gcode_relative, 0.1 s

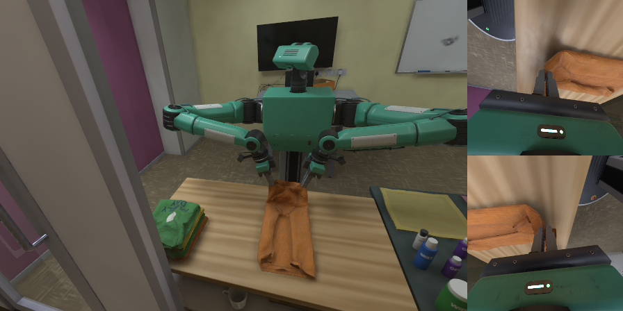R 414 -79 900, -4 33 -94, -100 -10 1, 5. L 399 55 900, 3 -33 -94, 100 9 0, 5. Base. Camera 1184 16 1458, -83 -28 -48, -28 96 -7

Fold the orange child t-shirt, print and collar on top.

T1 G91 G1 X11.4 Y1.4 Z6.4 A0.0 B0.0 C0.0 S7.0
T2 G91 G1 X11.8 Y0.8 Z6.8 A0.0 B0.0 C0.0 S6.7
